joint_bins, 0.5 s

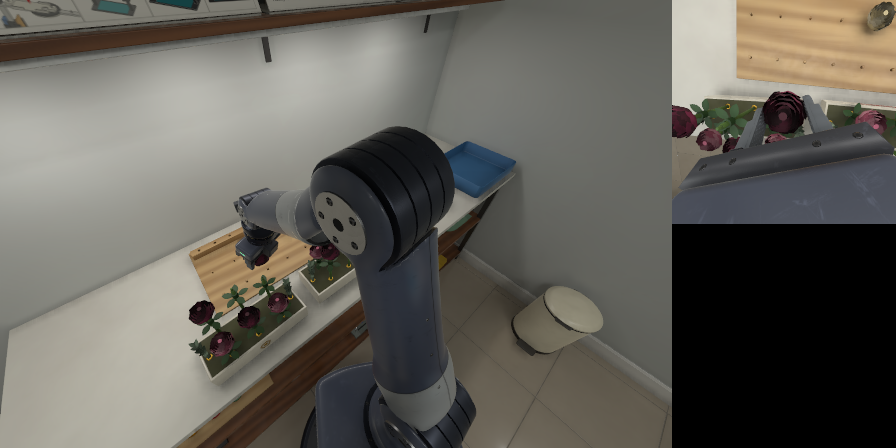R joints -37 28 92 7 42 -21, 439 308 227, 19 24 -95, 80 -59 1, 54. Torso joints 548. Base. Camera 20 145 774, 69 -8 -72, -11 -99 0

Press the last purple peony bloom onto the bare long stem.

121 107 142 131 136 118 102 128 128 128 128
